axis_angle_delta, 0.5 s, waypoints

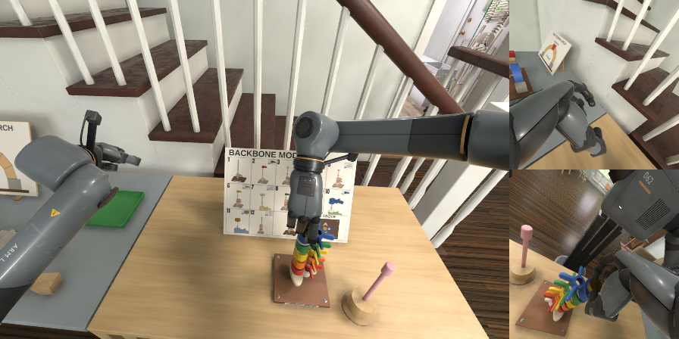R 441 -94 1002, -1 0 -100, -98 21 1, 10, tips 18 28 107, 26 65 108, 6 45 63, -14 43 56. L 583 353 1085, 66 -39 -64, -42 -90 11, 26, tips 17 -17 108, 27 -76 110, 6 -44 75, -13 -41 66. Base. Head 3 39. Camera 135 4 1423, 77 4 -63, 5 -100 0

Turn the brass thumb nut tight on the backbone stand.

right position: 0.3 0.2 0.0; rotation: -0.01 -0.01 -1.00 14.4; gripper: 0.0; thumb: 0.3 1.5 -0.6; index: -0.1 -1.5 -0.8; middle: 0.0 0.0 0.0; ring: 0.0 0.0 0.0
left position: 0.0 0.1 0.0; gripper: 2.7; thumb: 0.0 0.0 0.0; index: 0.0 0.0 0.0; middle: 0.0 0.0 0.0; ring: 0.0 0.0 0.0
base: 0.0 0.0 0.0
